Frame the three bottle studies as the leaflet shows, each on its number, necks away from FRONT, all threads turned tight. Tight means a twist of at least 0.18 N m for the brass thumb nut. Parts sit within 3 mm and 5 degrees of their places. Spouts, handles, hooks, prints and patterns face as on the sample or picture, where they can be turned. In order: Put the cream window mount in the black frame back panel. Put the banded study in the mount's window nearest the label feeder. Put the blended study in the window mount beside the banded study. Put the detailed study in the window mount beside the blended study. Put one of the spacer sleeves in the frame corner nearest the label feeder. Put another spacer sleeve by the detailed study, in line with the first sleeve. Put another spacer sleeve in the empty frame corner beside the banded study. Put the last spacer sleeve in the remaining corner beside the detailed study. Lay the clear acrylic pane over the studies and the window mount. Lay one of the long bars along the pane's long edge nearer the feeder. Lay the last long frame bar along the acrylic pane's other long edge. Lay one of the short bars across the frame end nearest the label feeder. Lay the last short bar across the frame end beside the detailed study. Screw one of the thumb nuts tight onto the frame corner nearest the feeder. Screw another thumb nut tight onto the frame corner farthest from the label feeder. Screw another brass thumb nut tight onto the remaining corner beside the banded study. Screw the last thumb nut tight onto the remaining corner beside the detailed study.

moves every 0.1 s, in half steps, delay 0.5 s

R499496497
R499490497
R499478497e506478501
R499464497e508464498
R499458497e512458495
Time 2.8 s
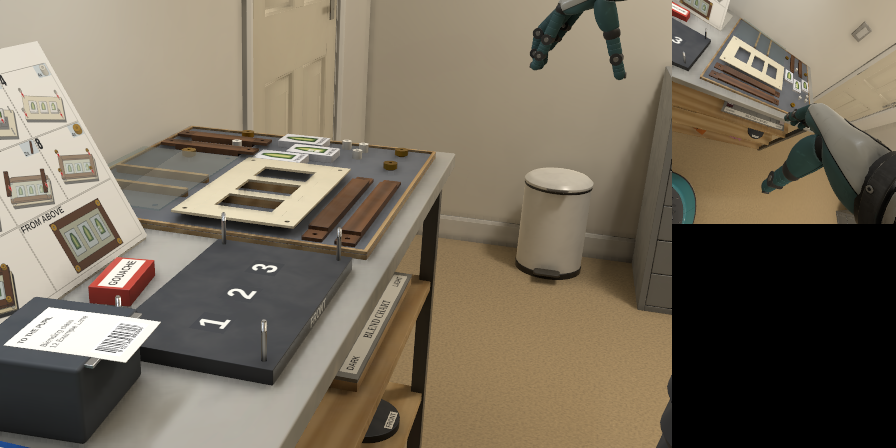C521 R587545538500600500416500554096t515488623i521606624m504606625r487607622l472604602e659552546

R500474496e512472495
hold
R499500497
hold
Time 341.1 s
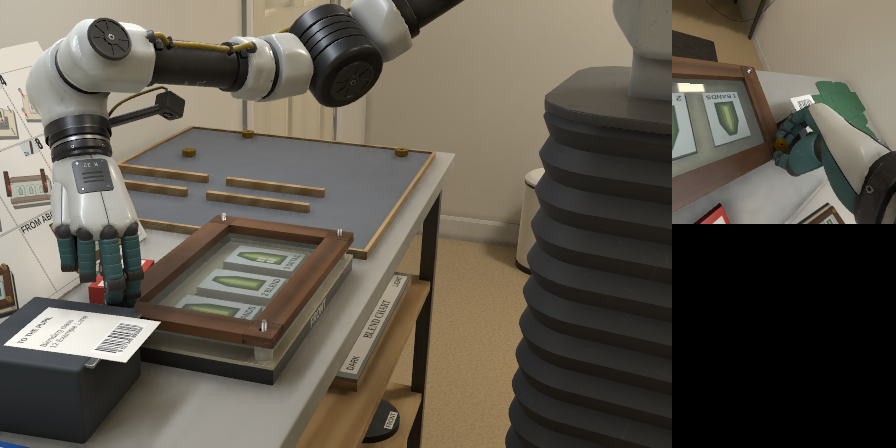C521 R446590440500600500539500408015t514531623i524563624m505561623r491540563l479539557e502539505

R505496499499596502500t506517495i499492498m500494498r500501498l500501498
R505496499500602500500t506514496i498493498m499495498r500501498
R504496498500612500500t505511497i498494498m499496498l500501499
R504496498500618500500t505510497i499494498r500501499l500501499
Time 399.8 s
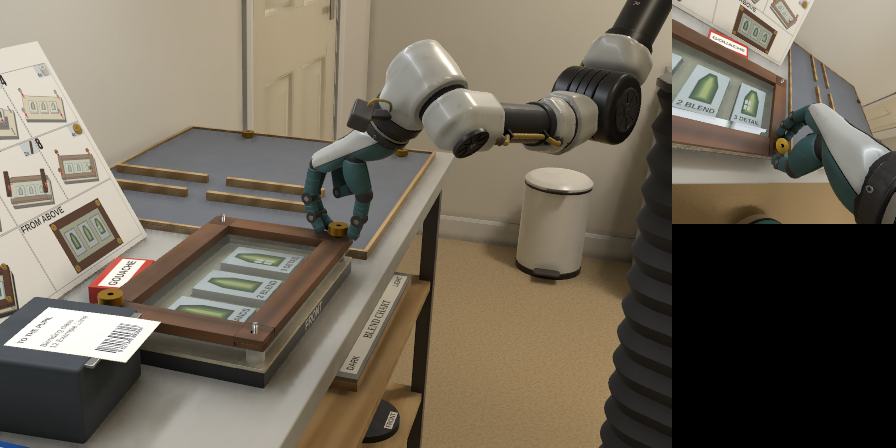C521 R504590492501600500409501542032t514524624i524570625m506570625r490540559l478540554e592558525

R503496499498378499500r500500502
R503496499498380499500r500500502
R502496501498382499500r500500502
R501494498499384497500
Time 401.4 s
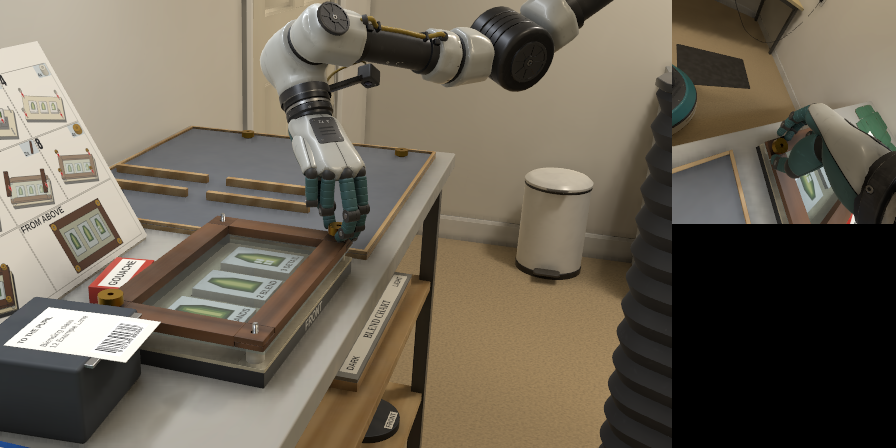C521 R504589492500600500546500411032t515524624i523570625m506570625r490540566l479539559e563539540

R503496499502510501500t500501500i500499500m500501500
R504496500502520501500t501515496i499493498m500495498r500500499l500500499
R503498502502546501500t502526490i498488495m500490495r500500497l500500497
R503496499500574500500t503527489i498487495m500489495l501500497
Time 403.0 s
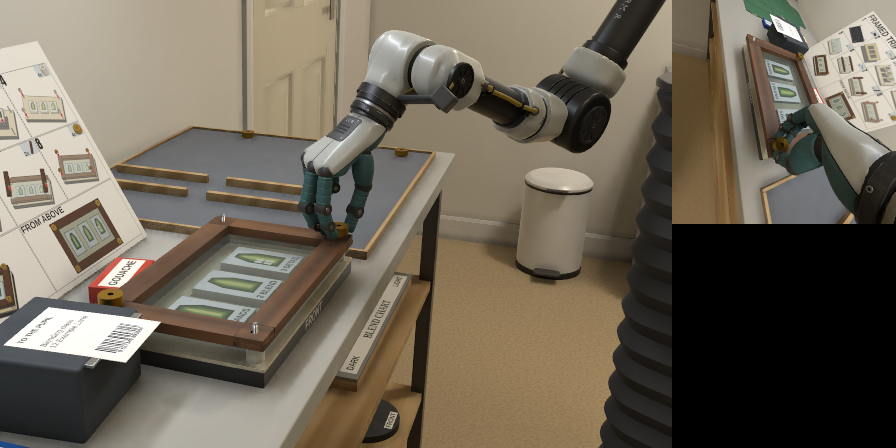C521 R504590492501600499407500462016t515531624i524563625m506562624r490540558l479540553e591564542

R503494499503612499500t503520493i498490497m500494497
R502494501503604499500t504523492i498488497m500492497
R502494501503580499500t505525491i498487496m500491497
R502494501501544498500
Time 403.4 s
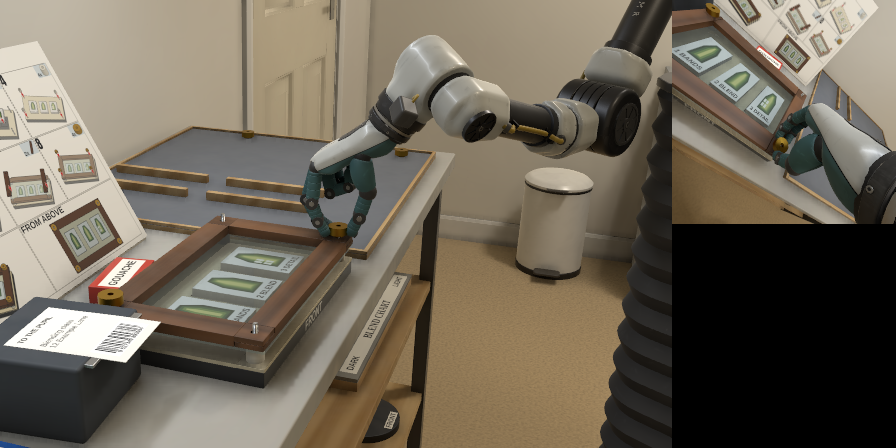C521 R504590492500600499409501541017t515530624i524563625m506563624r490541556l478541551e592558526

R503494502501514498500t506523492
Rt505521493i497489496m500492497
Rt505518494i498491497m500494497
Rt503513496i498493498m500496498
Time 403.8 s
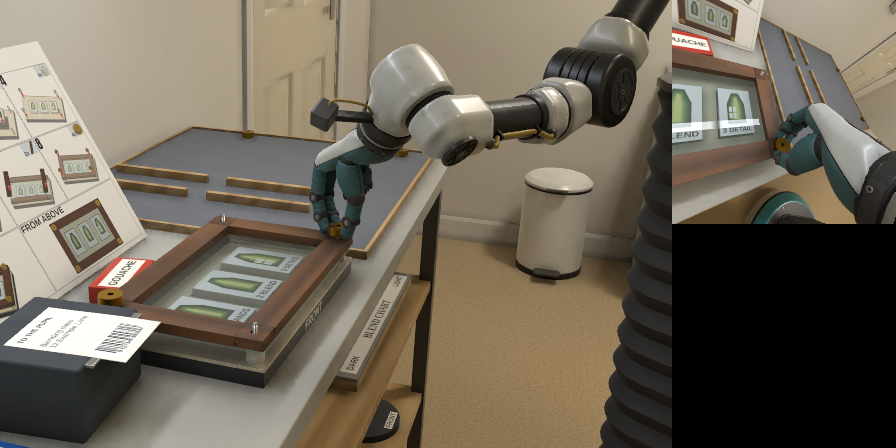C521 R504590491499600500459500591016t514531624i524562625m506563624r490543556l478542551e583544514

R502494501501498498500t501505499i500497499m500499499
R502496501500490500500t499499500i500501500m500501500
R503496499500458500500t500497500i500503500m500503500
R503496499500426500500t500496500i500505500m500505500
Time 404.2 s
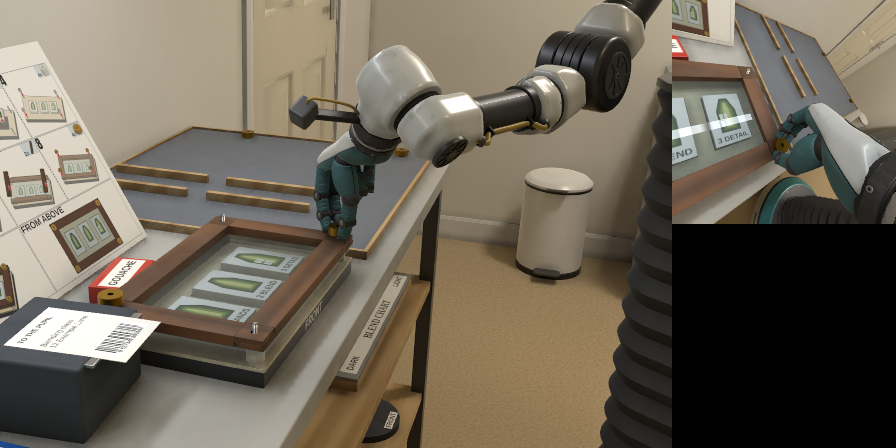C521 R504590492499600500461500592017t515531624i524562625m506562624r490543556l478542551e582542513

R504496500500398500500t500495500i500506500m500507501r500500503l501498502
R503496502500384500500m501504501r500499504l501498505
R503498502500378500500r500498507l500499504
R502496501499378502500r500499504l500499503
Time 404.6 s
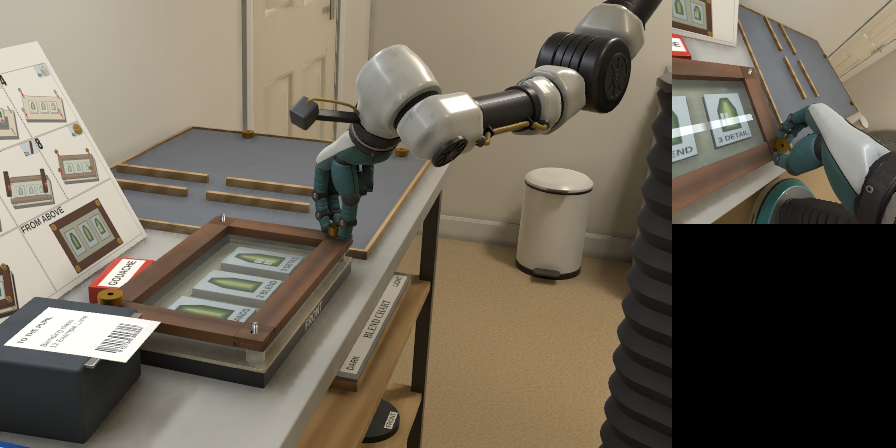C521 R504590492500600500452500588021t515528624i524564625m505564624r490543556l478542551e583545514

R503496499499378502500r500501503l500500502
R503496499499376502500r500500502
R503496499500376500500r500500502l501500502
R503496499500378500500
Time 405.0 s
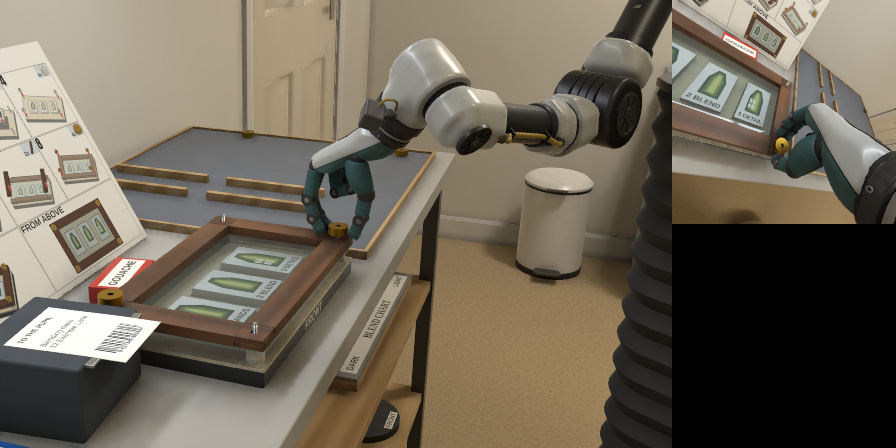C521 R504590492501600500405501532031t514524624i524570625m506570625r490541560l478540555e593559527

R503496499498380499500r500500502l500500502
R503496499498382499500l500500502
R502494501498384499500r500499501
R502494501499388497500
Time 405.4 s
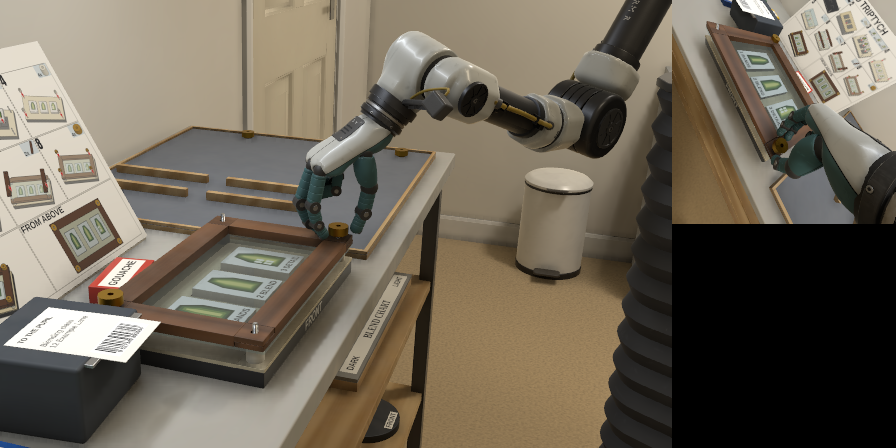C521 R504590492500600501412500452032t514523624i524570625m506570625r490541564l478539557e590564544

R502494501499394497500
R501494498499404497500
R503494499498420499500
R505494499498452499500
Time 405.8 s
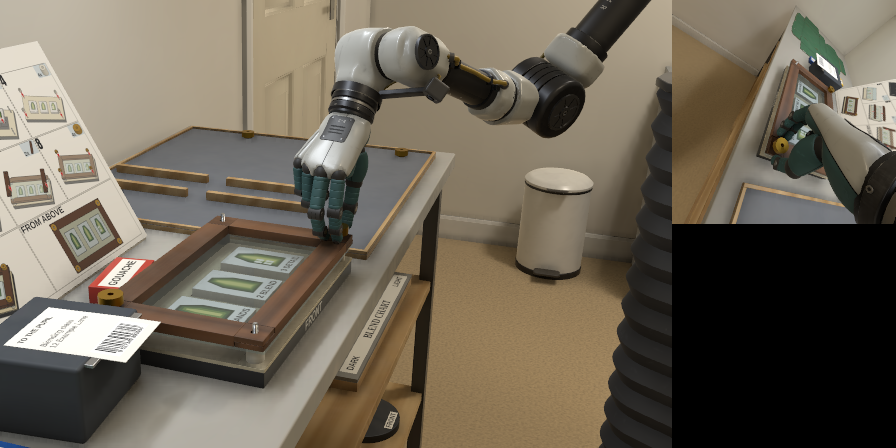C521 R504590492499600501483501401032t514523624i524570625m506570625r490541566l478539560e577556552

R506496501500480500500
hold
hold
R503496499t501503500i500497500m500498500
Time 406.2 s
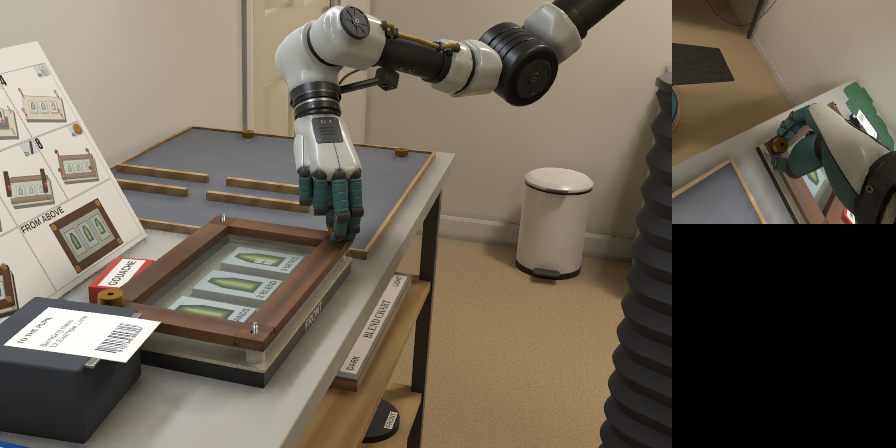C521 R503590492500600500538500407032t514523624i524570625m506570625r490540566l478539560e565542542

R503496499500502500500t501505500i500495500m500495500
R503496499499504502500t500505500i500495500m500495500
R503496499499504502500t500505500i500495500m500495500
R504496500500510500500t500501500i500499500m500499500
